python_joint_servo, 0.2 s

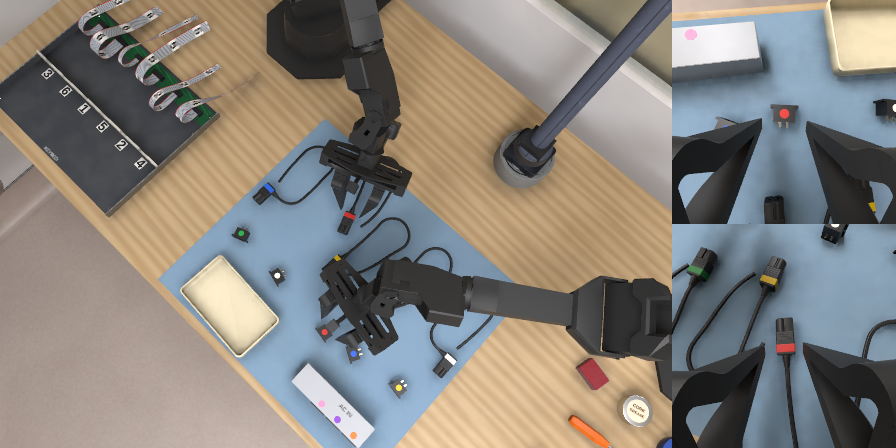R joints 64 5 128 140 -31 76, 288 -163 890, 46 17 -87, 33 -94 -1, 34. L joints 57 56 38 162 -67 49, 460 -45 892, 41 -13 -90, -21 -98 4, 40. Camera 521 10 1817, -20 -18 -96, -69 73 0
right.servo_j([1.112, 0.082, 2.237, 2.439, -0.547, 1.335])
right.gripper.move(0.034)
left.servo_j([0.998, 0.981, 0.657, 2.833, -1.167, 0.863])
left.gripper.move(0.040)

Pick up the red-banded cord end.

right.servo_j([1.114, 0.083, 2.237, 2.427, -0.547, 1.345])
